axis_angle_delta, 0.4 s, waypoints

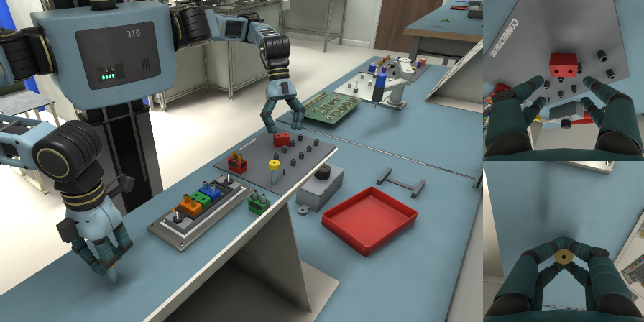R 533 -227 59, 0 0 -100, 90 43 0, 0, tips 19 -2 130, 19 4 130, -19 4 130, -19 -2 129. L 371 339 74, 39 -17 -91, 39 92 0, 56, tips 18 36 131, 19 -36 131, -19 -36 131, -19 36 131. Base. Camera 997 -270 508, -68 50 -53, 60 80 -2

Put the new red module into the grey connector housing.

right position: 0.0 0.0 0.0; thumb: 0.0 0.4 -0.2; index: 0.0 -0.9 -0.5; middle: 0.0 -0.6 -0.3; ring: 0.0 0.6 -0.3
left position: 0.1 -0.1 -1.3; rotation: -0.07 -0.65 -0.75 0.6; gripper: 5.6; thumb: 0.0 0.1 0.0; index: 0.0 0.0 0.0; middle: 0.0 0.0 0.0; ring: 0.0 -0.1 0.0
base: 0.0 0.0 0.0
